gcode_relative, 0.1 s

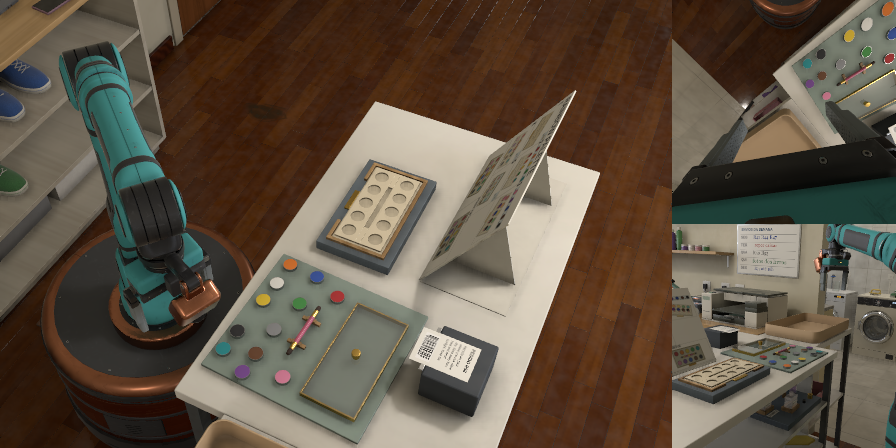R 573 -143 281, 0 0 -100, 0 100 0, 110. Camera 1304 -408 1328, -51 41 -76, 63 78 0

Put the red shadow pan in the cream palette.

G91 G1 X-2.5 Y4.2 Z-0.1 A0.0 B-0.4 C0.2 S110.0
